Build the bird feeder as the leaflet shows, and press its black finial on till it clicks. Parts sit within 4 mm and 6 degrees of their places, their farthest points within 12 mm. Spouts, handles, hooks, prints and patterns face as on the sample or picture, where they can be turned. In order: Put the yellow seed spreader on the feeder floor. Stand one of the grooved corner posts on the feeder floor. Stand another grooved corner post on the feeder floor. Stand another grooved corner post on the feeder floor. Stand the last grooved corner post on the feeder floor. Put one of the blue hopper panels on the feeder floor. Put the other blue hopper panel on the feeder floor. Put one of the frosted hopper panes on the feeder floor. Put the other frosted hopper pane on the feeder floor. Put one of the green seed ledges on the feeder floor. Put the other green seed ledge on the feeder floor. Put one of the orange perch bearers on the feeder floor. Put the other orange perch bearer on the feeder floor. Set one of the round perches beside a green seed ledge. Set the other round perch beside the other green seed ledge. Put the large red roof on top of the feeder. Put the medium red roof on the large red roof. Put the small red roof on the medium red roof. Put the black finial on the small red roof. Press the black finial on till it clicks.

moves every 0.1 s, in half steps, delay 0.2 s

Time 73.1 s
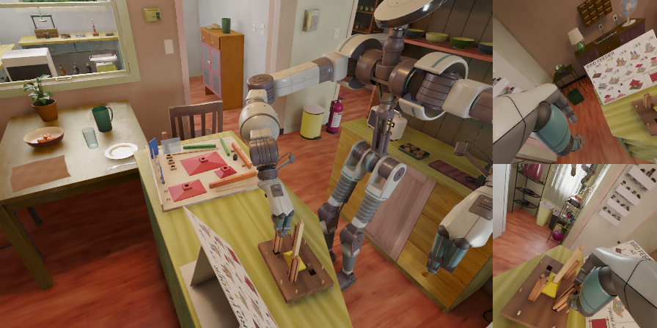C535 R529668406501600496528496404002t522541653i524576655m508550580e520604544 L602616338500600500577500563015t521467653i523417655m508446593e731581389

R499510502
R500512500
R500510500
R500508500
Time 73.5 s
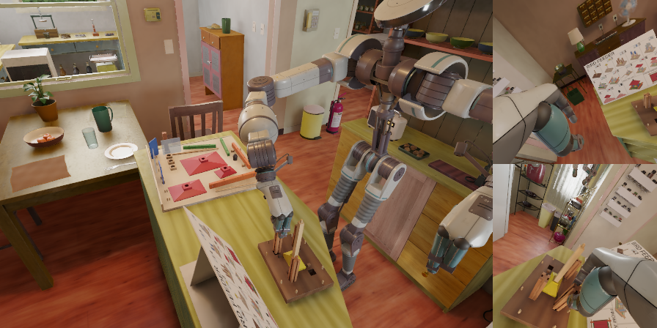C535 R529670406502600495529495404002t522541653i524576655m508550580e520606544 L602616338500600500577500563015t521467653i523417655m508446593e731581389

hold
hold
hold
R500510500
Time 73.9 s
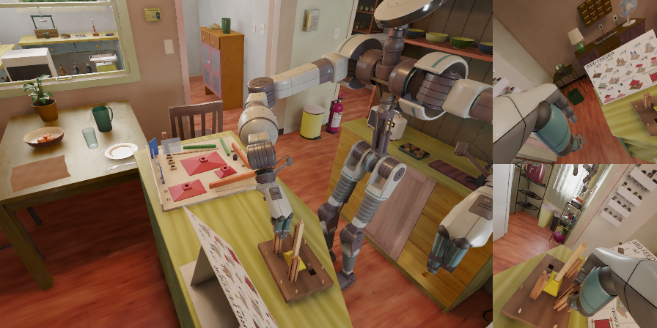C535 R529671406502600495529495404002t522541653i524576655m508550580e520607544 L602616338500600500577500563015t521467653i523417655m508446593e731581389

R500516500
R500524500
R500528500
R500530500501500498500
R500526500
